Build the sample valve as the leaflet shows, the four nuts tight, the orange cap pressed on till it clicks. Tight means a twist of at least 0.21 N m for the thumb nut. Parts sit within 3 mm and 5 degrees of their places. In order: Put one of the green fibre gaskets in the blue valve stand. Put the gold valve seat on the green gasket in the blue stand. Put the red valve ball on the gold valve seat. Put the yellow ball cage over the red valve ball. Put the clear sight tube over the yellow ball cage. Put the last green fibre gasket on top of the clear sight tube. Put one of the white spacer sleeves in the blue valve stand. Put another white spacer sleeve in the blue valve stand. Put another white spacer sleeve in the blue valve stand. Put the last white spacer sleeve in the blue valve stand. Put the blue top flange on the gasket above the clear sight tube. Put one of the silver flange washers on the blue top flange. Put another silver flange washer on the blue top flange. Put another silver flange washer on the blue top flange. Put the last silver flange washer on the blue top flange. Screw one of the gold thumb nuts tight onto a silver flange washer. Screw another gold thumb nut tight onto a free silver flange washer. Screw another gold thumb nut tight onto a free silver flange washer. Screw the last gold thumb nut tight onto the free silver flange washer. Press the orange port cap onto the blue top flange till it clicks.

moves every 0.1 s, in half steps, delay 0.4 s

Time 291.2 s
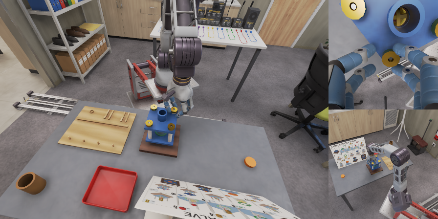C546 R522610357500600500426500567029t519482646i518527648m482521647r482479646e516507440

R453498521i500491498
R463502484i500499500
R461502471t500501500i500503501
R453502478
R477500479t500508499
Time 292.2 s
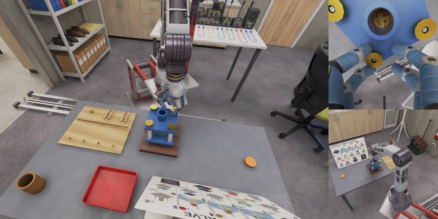C546 R517611358500600500426500567026t518479647i518521647m482521647r482479646e515507441

hold
R505500494
R517500484
R524502492
R523500516
R531500531m500499500
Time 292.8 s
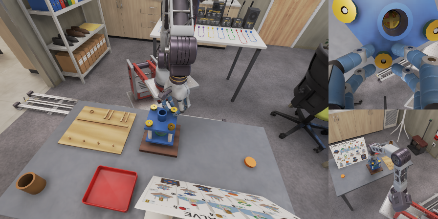C546 R519611356500600500426500567025t518479647i518521647m482521647r482479646e515507440

R547500526i500495499
R534502526i500490498
R489500539i500486497
R458498535i500486497
R460500500i500496499
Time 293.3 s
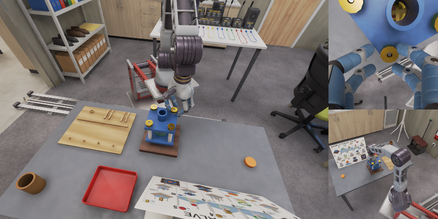C546 R524611358500600500426500567035t518479647i518530648m482521647r482479646e516507442

R465502476i500501500
R453502474i500503501
R468500475t501506498i500503501
R512502459t501511497
R544502466t500509497
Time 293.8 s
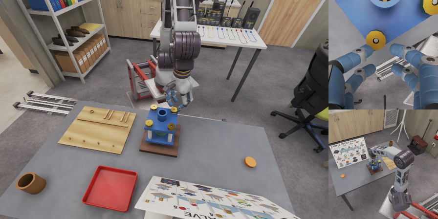C546 R521611363500600500425501567026t518476648i518517646m482521647r482479646e515506445

R540500500t500502500
R534498526t500499501
R547500526t500498501
R532502525i500491498
R489500539t500499500i500486497
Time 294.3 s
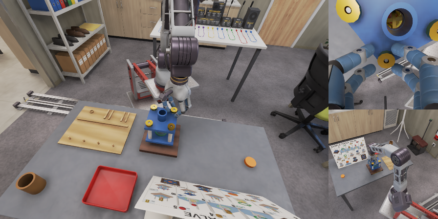C546 R521611355500600500426500567026t519481645i518523647m482521647r482479646e516507440

R458498535i500486497
R462500501i500496499
R465502476i500501500
R453502474i500503501
R468500475t501506499i500503501
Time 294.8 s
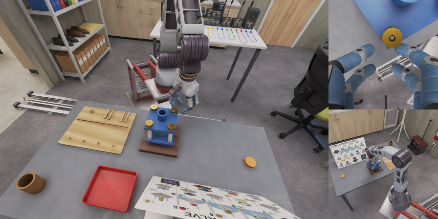C546 R523611364500600500426500567024t519479646i518519646m482521647r482479646e516506447

R512502459t500510498
R542502465t500509498
R538502499t500502499
R534498526t500499500
R547500526
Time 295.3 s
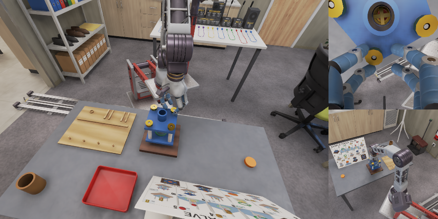C546 R518611357500600500426500567026t519479647i518521647m482521647r482479646e515507441

R534500526i500491498
R488500541i500486497
R458498535i500486496
R460500500i500496499
R466502474i500501500
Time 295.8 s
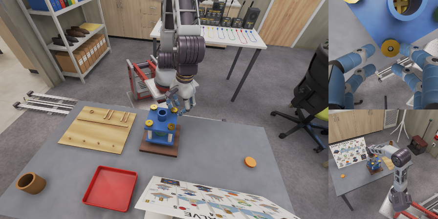C546 R527611359500600500426500567036t519480646i518532649m482521647r482479646e517507443

R454502477i500503501
R467502477500494500500
R511502461502480501500t501511498
R542502470502468501500t500511498
R538500505500464500500t500502499
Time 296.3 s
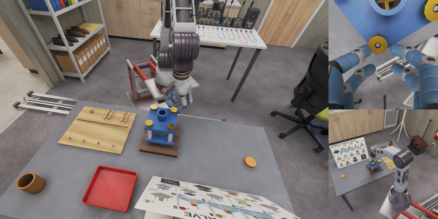C546 R518611361500600500425501566033t518471648i518519646m482521647r482479646e515506444

R511498532498464499500t500499500
R495500533500464500500
R487500516500464500500i500494499
R489500508500464500500i500494499
R494500504500464500500
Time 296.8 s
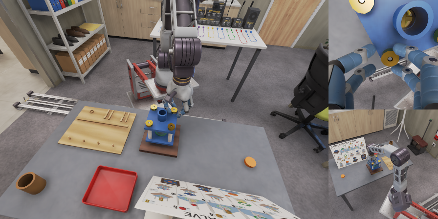C546 R521611357500600500413500549028t519481646i518526647m482521647r482479646e516507442

R495500502500462500500i500496499
R496500500500470500500
Rt500499500
R498500499500496500500
hold
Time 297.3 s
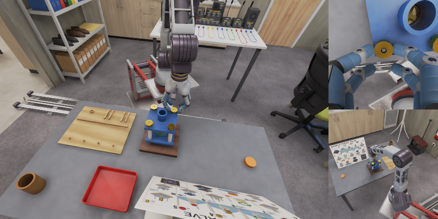C546 R519611361500600500402500519026t519480646i518522647m482521647r482479646e515506444

R500500500
Rt500501500i500498500m500498500r500501500
Rt500505500i500499500m500495500r500505500
R501500498500502500500t500508500i500499500r500508500
R503500499500516500500t500499500i500499500m500495500r500504500
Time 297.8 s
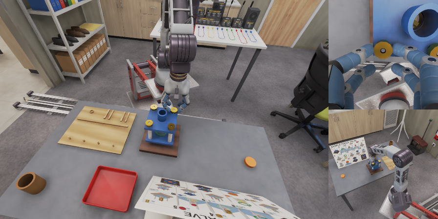C546 R519611361500600500400500509026t519479646i518521647m482520647r482479646e515506444

R504500500500530500500i500499500m500495500r500505500
R505500498500538500500m500495500r500504500
R506500496500540500500t500509498i500490497m500492497r500508497
R506500496500540500500t500522492i500472488m500476487r500524487
R507500499500538500500t500531484i500458475m500464475r500536475
R505500498500538500500t500532482i500455471m500466475r500534475
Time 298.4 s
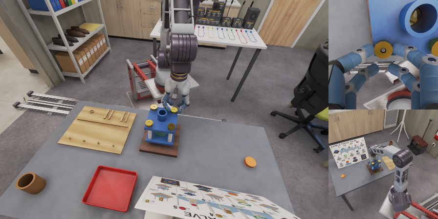C546 R520611361500600500404500529026t519479646i518521647m482513647r482487646e515506444

R505500498500540500500t500532482i500455471
R505500498500540500500r500532477
R505500498500540500500
R504498497500530500500
R503498499500522500500
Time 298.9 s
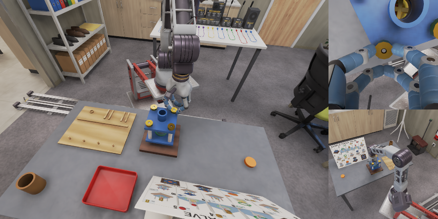C546 R521611360500600500417500556020t518483646i518519646m482505642r482496642e516507443

R502500501500516500500
R502500501500514500500
R502498501500514500500
R504498500500516500500
R504500500500516500500
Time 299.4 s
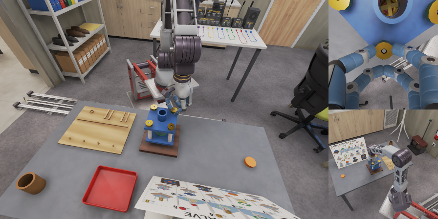C546 R522611359500600500433500574020t517483646i518520646m482505642r482496642e516507443

R500500500500498500500
hold
Ri499455472
Ri499455472
Ri499455472
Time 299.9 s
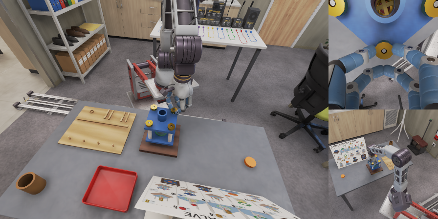C546 R522611359500600500437500578020t517484646i518520646m482505642r482496642e516507442

Rt501525488i499464481m500474484r500525484
Rt501509497i499486496m500490496r500509496
Rt500499500i500500501m500500501r500500501
Ri500501500m500500499r500499500
Rm500500499
Rt500500499i500500499m500500499r500500499
Rt500497499i500501499m500502499r500498499
Rt501493500i500505499m500510501r500490501
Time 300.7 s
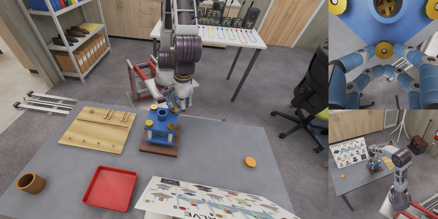C546 R522611359500600500437500578025t517481646i518522647m482507643r482493643e516507442

Rt501488501i500510500m500517503r500482503
Rt501488501i500512500m500521504r500479504
Rt501492501i500507501r500484503
Rt500498500i500502500m500510501r500490501
R500496500i500499500
R502478501t500501500
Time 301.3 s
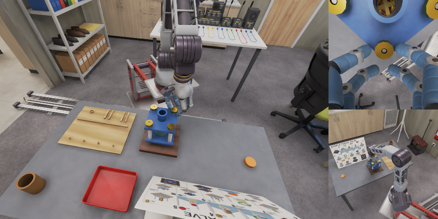C546 R522611359500600500437500578044t518470646i518531647m482522645r482478645e516507442

R505458498
R520452488500498500500m500501500
R539460477500496500500
R565480465500494500500
R585500456500494500500
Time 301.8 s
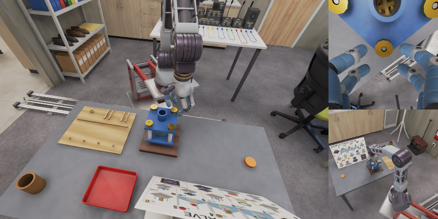C546 R522607359500600499437500578048t518468647i518533647m482531647r482469646e516506444

R602524444500494500500
R611540440501494498500
R614552439501492498500
R611558440500492500500
R608562440498492499500
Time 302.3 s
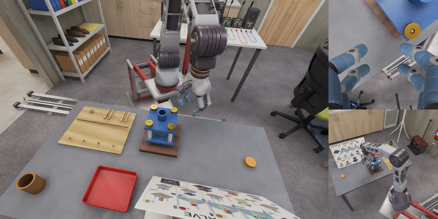C546 R542604349499600500433500575048t518468647i518533647m482532647r482468646e520508436

R608566442499492497500
R608566442499492497500
R607568444498494499500
R602570444498494499500
R597568446499494497500
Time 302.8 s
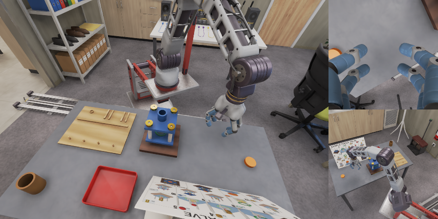C546 R571619334500600500428499570048t518468647i518533647m482532647r482468646e534518414

R586562454499494497500
R573552461498494499500
R556542470
R540532478
R520516488499498497500
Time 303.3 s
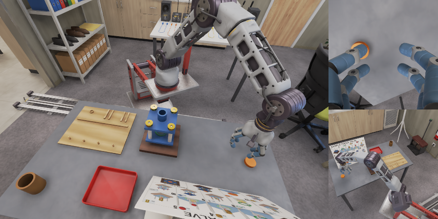C546 R593634323500600500425500566048t518468647i518533647m482532647r482468646e551535397

R507506495
hold
R500500500500500500500
hold
hold
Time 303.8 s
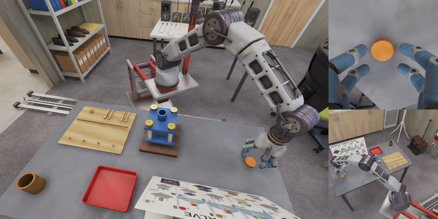C546 R602641318500600500423500564048t518468647i518533647m482532647r482468646e557543392

R500508500
R503518499
R503528499
R503532499
R500530500
R500524500
R499514502
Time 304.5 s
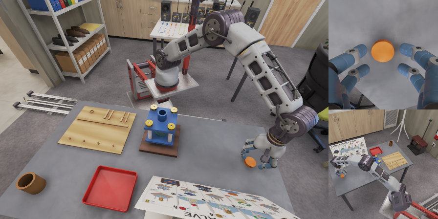C546 R603643318500600500423500564048t518468647i518533647m482532647r482468646e557545391

R500512500
R500506500
hold
hold
Rt500502500i500498500m500498500r500501500
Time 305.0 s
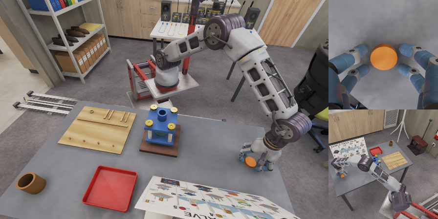C546 R603649318500600500423500564048t518468647i518533647m482532647r482468646e558547390

Rt500505500i500495500m500495500r500504500
Rt500505500
Rt500505500i500495500m500495500r500504500
Rt500505500i500495500m500495500r500504500
Rt500505500i500495500m500495500r500504500
Rt500505500i500495500m500495500r500504500
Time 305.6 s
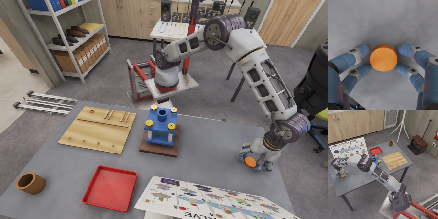C546 R603649318500600500423500564041t518472647i518530647m482528647r482471646e558547390

Rt500505500i500495500m500495500r500504500
Rt500500499i500495500m500501500r500504500
Ri500499500m500501500r500504501
Ri500501500r500504501
Rt500506499i500494498m500493498r500504499
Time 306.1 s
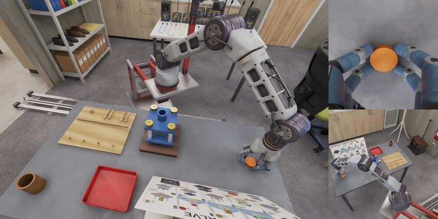C546 R603649318500600500423500564030t518478647i518524647m482523647r482476646e558547390

Rt500512497i500484495m500484495r500513495
Rt500515495i500478492m500478492r500519492
Rt500511496i500483494m500483494r500515494
Rm500485495
R500494500i500485495
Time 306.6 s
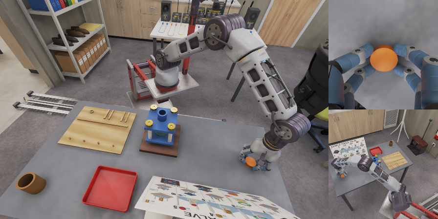C546 R603649318500600500423500564027t518479646i518522646m482522646r482480646e558547390

R498486499
R492468503
R481452506
R456432516
R431424521
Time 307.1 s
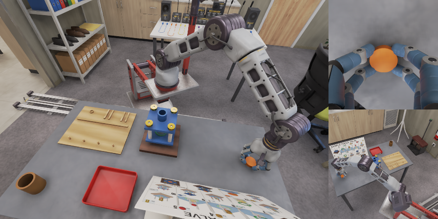C546 R603648318500600500423500564025t519480646i518521646m482521646r482481646e558546390

R406418531
R394420536
R384422538501500503500t499511496r500513495
R382428539t499513496i500483494m500483495r500516495
R379434540t499514495i500480493m500481494r500518494
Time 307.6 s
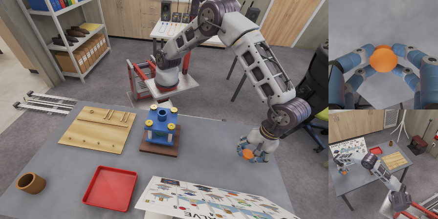C546 R590632322501600500423501564025t519480646i518521646m482521646r482481646e548534398

R378436542t500516494i500478491m500479492r500520492
R376438541
R376440542
R374444542t499515494
R374448542
